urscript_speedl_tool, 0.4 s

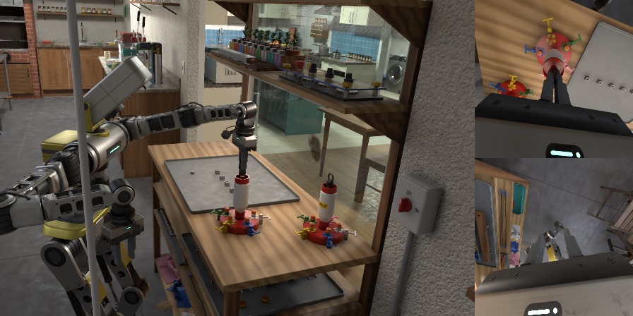R -290 695 1008, 0 100 0, -63 0 -78, 37. L 47 546 1402, 0 100 1, -42 0 91, 5. Base. Camera 796, 2 35 94, 100 -5 0

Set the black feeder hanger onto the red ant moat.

speedl(in_tool([0.000, 0.000, 0.000, 0.00, 0.00, 0.00]), a=5) # right
rq_move(170) # right
speedl(in_tool([0.000, 0.002, -0.001, 0.02, -0.01, 1.86]), a=5) # left
rq_move(254) # left
set_base([0.000, 0.000, 0.000])
